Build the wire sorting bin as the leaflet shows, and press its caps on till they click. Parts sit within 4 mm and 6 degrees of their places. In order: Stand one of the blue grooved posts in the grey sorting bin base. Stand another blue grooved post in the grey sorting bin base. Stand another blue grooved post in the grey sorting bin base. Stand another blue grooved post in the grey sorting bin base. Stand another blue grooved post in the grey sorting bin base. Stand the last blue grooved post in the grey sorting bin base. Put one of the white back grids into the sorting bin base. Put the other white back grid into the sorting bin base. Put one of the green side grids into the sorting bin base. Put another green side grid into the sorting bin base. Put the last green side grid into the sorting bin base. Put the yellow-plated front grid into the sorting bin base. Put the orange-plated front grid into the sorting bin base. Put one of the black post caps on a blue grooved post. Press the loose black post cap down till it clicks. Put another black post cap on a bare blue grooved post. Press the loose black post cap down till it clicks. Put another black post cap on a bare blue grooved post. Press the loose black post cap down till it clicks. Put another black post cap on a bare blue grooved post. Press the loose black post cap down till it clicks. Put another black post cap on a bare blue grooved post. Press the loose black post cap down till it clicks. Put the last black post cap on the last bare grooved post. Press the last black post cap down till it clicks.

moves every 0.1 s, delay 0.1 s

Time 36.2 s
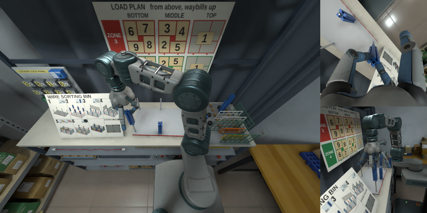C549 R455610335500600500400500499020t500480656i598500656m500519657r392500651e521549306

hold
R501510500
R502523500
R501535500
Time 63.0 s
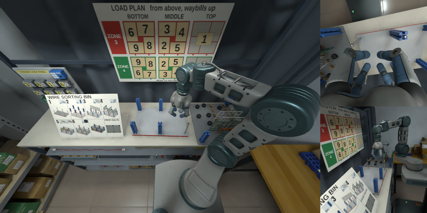C549 R530623341499600501450499587034t500474658i526500658m500526657r474500658e573547280

R548498471499519500500
R548498472499519500500
R547499472499518499500
R545499473500518499500
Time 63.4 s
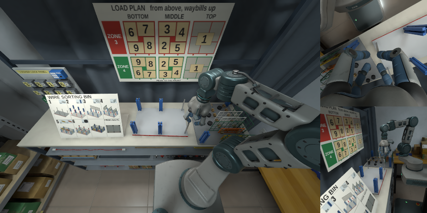C549 R547622330499600500473499596034t500474658i526500658m500526657r474500658e580549266

R539499476500515500500
R530499482499512500500
R518499490499507499500
R507499496
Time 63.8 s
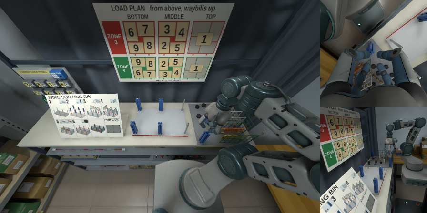C549 R564622320499600501495499600034t500474658i526500658m500526657r474500658e582552250

hold
hold
hold
R500500501
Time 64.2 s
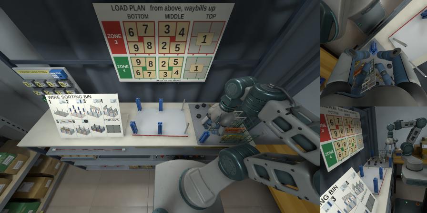C549 R566622318500600500497500600034t500474658i526500658m500526657r474500658e583552248

hold
hold
hold
R500513500500501500500
R500526500500502500500
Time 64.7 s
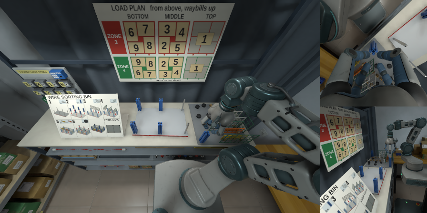C549 R566622319500600500498500600034t500474658i526500658m500526657r474500658e582552248

R500536500500502500500e500495507
R500538500e501490510
R501533499e500490511
R500523499t500506500i495500500m500495500r505500500
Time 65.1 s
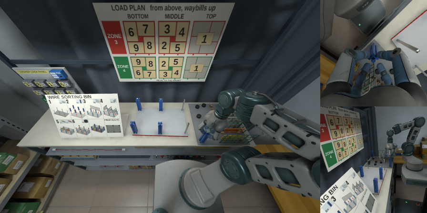C549 R566638318500600500500500600034t500474658i526500658m500526657r474500658e582549253

R500512500
R500504501500499500500t500506500i495500500m500495500r505500500
Rt500506500i495500500m500495500r505500500
Rt500501500i499500500m500498500r505500500
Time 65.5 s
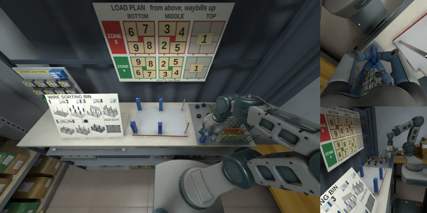C549 R566641318500600500499500600024t500479658i522500658m500522658r478500658e582548254

Rt500504498i495500498m500495498r505500498
Rt500508495i487500494m500488494r512500494
R500498500t500513493i480500490m500481490r518500490
R500489500t500513493i480500489m500480489r519500489
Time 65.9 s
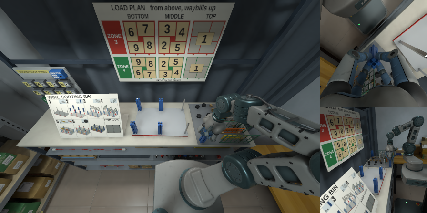C549 R566641318500600500499500600021t500481657i520500658m500521657r480500658e582548254

R499478500m500481490
R497466504
R495459511
R489463524
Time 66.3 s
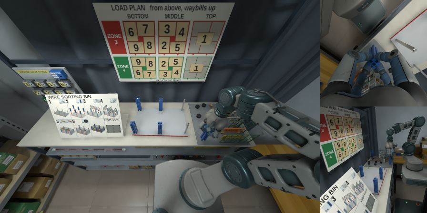C549 R565630320500600500499500600020t500481657i519500657m500520657r481500657e583549252

R482472536500501500500
R478478543500502500500
R477480544500502500500
R478480543
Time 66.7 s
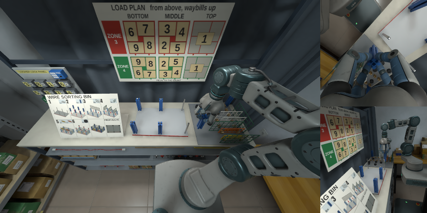C549 R558618334500600500501500600020t500481657i519500657m500520657r481500657e580547263

R478480543500501500500
R478480544501502500500
R479481544501502500500
R481483545e483505546
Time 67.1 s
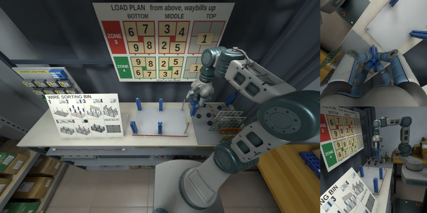C549 R549610353500600500503500600020t500481657i519500657m500520657r481500657e572546282

R483485546501501500500e483508547
R488489547e483510546
R491493545
R495497537
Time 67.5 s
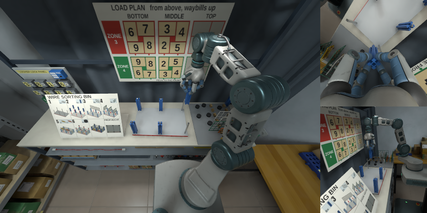C549 R543604375500600500504500600020t500481657i519500657m500520657r481500657e563551307

R499499526
R501499513
hold
R500500500500501500500
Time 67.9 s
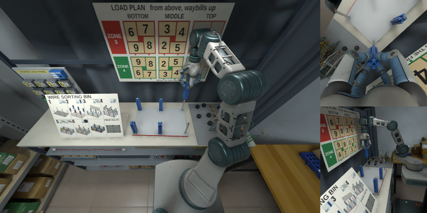C549 R542604382500600500504500600020t500481657i519500657m500520657r481500657e561553314

hold
hold
hold
hold
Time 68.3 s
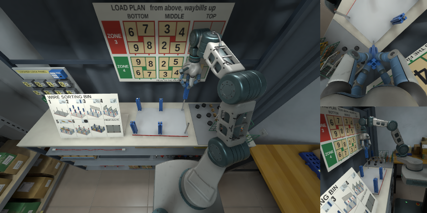C549 R542604382500600500505500600020t500481657i519500657m500520657r481500657e561553314

R500504500
R500509500500499500500
R500511500
R500510500
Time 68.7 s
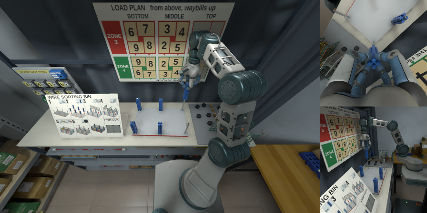C549 R542606382500600500504500600020t500481657i519500657m500520657r481500657e561553314

R500513500
R500515500
R500511500
hold
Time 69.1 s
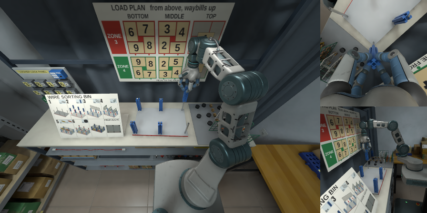C549 R542612382500600500504500600020t500481657i519500657m500520657r481500657e561553313

hold
hold
R501510499
R501523498
R500535498
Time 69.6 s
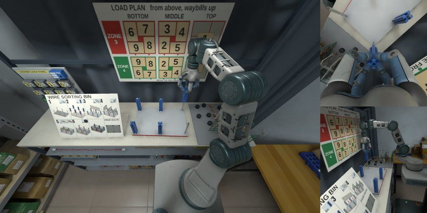C549 R542614382500600500504500600020t500481657i519500657m500520657r481500657e562553313

R500543499
R500544500e503508504
R501540500
R501530499
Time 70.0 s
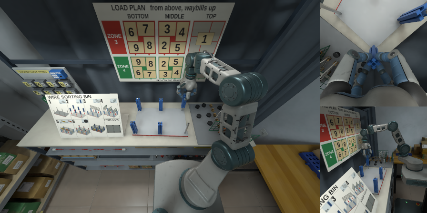C549 R542631382500600500504500600020t500481657i519500657m500520657r481500657e563555313

R499520500
R500509500
hold
Rt500511495
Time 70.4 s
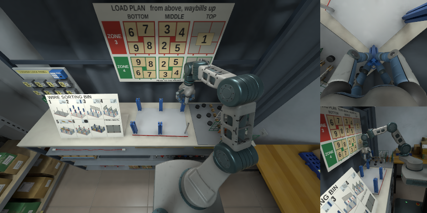C549 R542640382500600500504500600020t500481657i519500657m500520657r481500657e562557315

R500500500
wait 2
Rt500506497i490500495m500491495r510500495
Rt500501500i501500500m500501500r501500500
Rt500498500i502500500m500502500r498500500
Rt500496500i504500500m500504500r496500500
R500501500t500494500i505500500m500505500r495500500
Rt500494500m500505500r495500500
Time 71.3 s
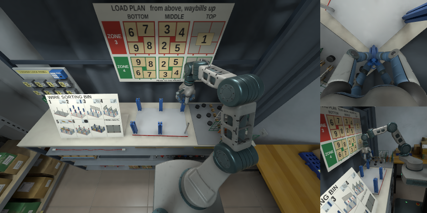C549 R543640382500600500504500600025t500479657i522500657m500523657r478500657e563557315

Rt500497500m500502500r497500500
hold
R500494500
R500483500
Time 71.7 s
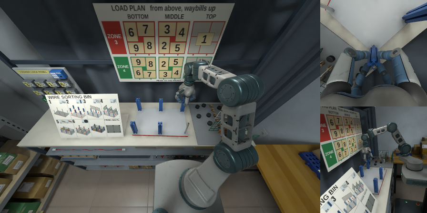C549 R543640382500600500504500600034t500474657i526500658m500526657r474500657e563557315

R504471500501499500500
R511463500501496500500
R523468501501491499500
R535483502502486499500
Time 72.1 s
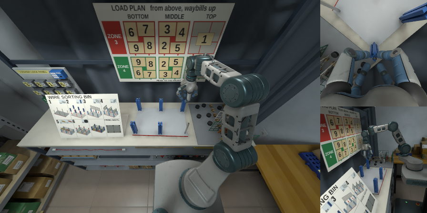C549 R546627382500600501500499600034t500474657i526500658m500526657r474500657e565554311

R544495502502483499500
R548498502503482499500
R547499502503482498500
R546499502503481498500
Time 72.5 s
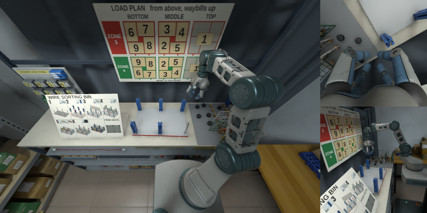C549 R562625382501600504479496598034t500474657i526500658m500526657r474500657e570553308

R546499502503481498500
R547499502503482498500
R546499502503482497500e517506497
R546499502502482497500
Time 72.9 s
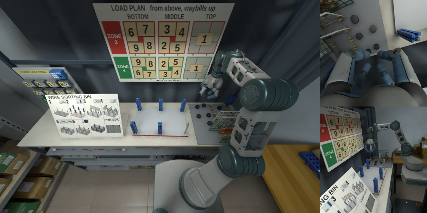C549 R581624383501600509453493588034t500474657i526500658m500526657r474500657e577553305

R546499502502482497500
R546499503503482496500
R546499502503482495500
R546499502502483495500
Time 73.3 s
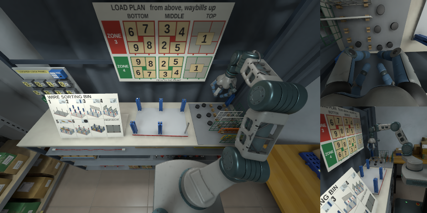C549 R601623384503599513431493572034t500474657i526500658m500526657r474500657e584556305

R546499502502483495500
R546499503502482495500
R545498502502482495500
R543499502502484495500
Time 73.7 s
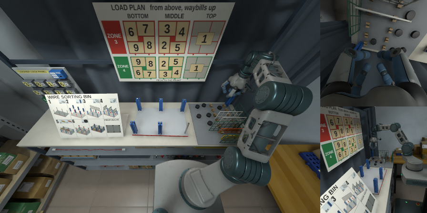C549 R621623385505598516414496552034t500474657i526500658m500526657r474500657e591558307

R537500502502486495500
R528499501502489496500
R517499501502493498500
hold
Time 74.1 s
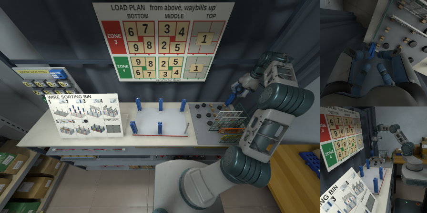C549 R638623385508598520405501531034t500474657i526500658m500526657r474500657e599562308

hold
R499500500
hold
hold
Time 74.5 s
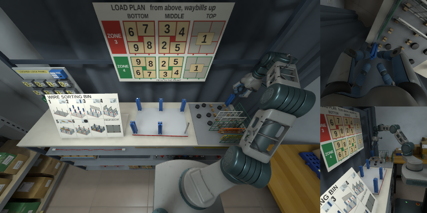C549 R638622385508597521405501530034t500474657i526500658m500526657r474500657e599562308

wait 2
R500505510500501500500
R500512519500502500500
R499524522e503515520
R499531519e503516516
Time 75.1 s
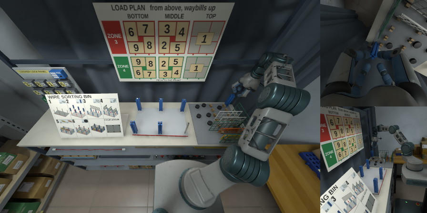C549 R638626390508597521405501532034t500474657i526500658m500526657r474500657e600566314

R500529513e503513512
R500524509
R500517505
R500513501
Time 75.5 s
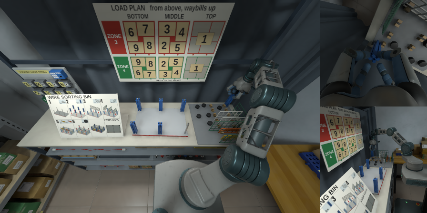C549 R638637395508597521405501532034t500474657i526500658m500526657r474500657e601570317

R500511500
R499510500t500505500i495500500m500496501r505500500
R500506500
R500502499500499500500t500505500i495500500m500496500
